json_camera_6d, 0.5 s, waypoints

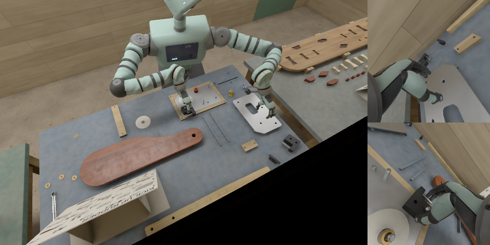R 18 -91 978, 2 51 86, 41 78 -48, 51, tips 13 7 105, 18 71 106, 3 71 106. L 419 -53 903, 3 52 86, -61 -67 42, 55, tips 13 -5 105, 18 -73 106, 3 -73 106. Base. Camera 845, -3 -52 -85
{"right": {"position": [0.018, -0.091, 0.978], "rotation": [0.914, -0.360, 0.190, 0.406, 0.779, -0.477], "gripper": 0.051, "thumb": [0.013, 0.007, 0.105], "index": [0.018, 0.071, 0.106], "middle": [0.003, 0.071, 0.106]}, "left": {"position": [0.419, -0.053, 0.903], "rotation": [-0.792, 0.533, -0.297, -0.610, -0.670, 0.424], "gripper": 0.055, "thumb": [0.013, -0.005, 0.105], "index": [0.018, -0.073, 0.106], "middle": [0.003, -0.073, 0.106]}, "base": [0.000, 0.000, 0.000]}

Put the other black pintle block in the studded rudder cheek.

{"right": {"position": [0.017, -0.109, 0.949], "rotation": [0.914, -0.359, 0.190, 0.406, 0.779, -0.477], "gripper": 0.051, "thumb": [0.013, 0.007, 0.105], "index": [0.018, 0.072, 0.106], "middle": [0.004, 0.072, 0.106]}, "left": {"position": [0.419, -0.053, 0.903], "rotation": [-0.792, 0.533, -0.297, -0.610, -0.670, 0.424], "gripper": 0.055, "thumb": [0.013, -0.005, 0.105], "index": [0.018, -0.073, 0.105], "middle": [0.003, -0.073, 0.105]}, "base": [0.000, 0.000, 0.000]}
